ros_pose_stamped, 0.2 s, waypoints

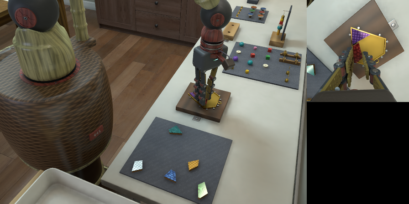R 437 274 54, 0 0 -100, 38 92 0, 21. Camera 742 -411 640, -46 61 -64, 80 60 0
pose: {position: {x: 0.4367, y: 0.2744, z: 0.0541}, orientation: {x: -0.195, y: -0.981, z: -0.002, w: 0.002}}
gripper: {position: 0.0207}

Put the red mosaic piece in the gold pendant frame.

pose: {position: {x: 0.4361, y: 0.2742, z: 0.0493}, orientation: {x: -0.195, y: -0.981, z: -0.002, w: 0.001}}
gripper: {position: 0.0151}
